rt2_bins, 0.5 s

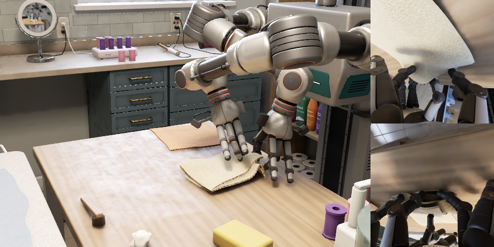R 388 179 20, 30 -11 -95, 10 99 -8, 21, tips 0 -21 144, 23 103 129, 0 17 145, -23 99 132. L 421 130 35, -15 47 -87, -59 -75 -30, 67, tips 0 43 145, 23 -98 133, 0 -42 147, -23 -98 133. Base. Camera 1076 1087 506, -43 -84 -32, -89 45 1

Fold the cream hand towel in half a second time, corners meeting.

0 128 139 128 128 128 128 196 128 128 128 128 128 128 128 131 129 128 128 128 128 128 128 128 128 128 114 128 129 129 128 128 128 128 128 128 128 128 128 128 128 128
